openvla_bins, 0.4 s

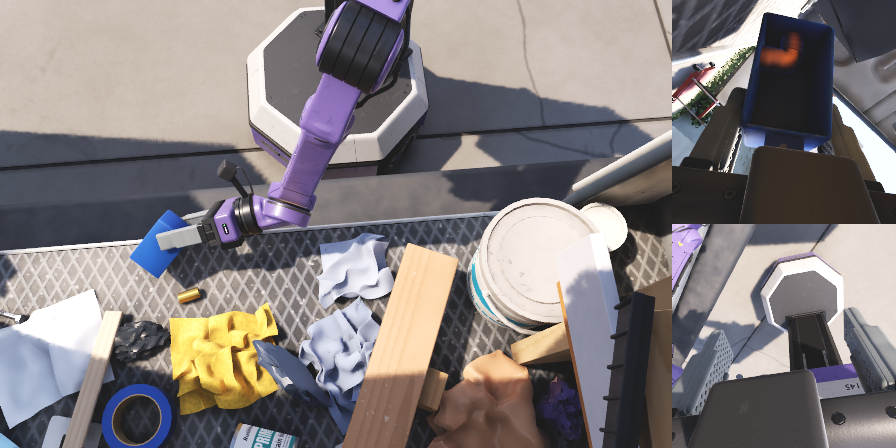R -225 -374 638, -1 31 95, -77 -61 20, 94. L -278 16 1023, -97 23 13, -5 34 -94, 60. Camera 1130, 1 -31 -95

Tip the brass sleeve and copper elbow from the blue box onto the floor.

128 128 128 128 128 128 255 138 134 125 165 100 139 150
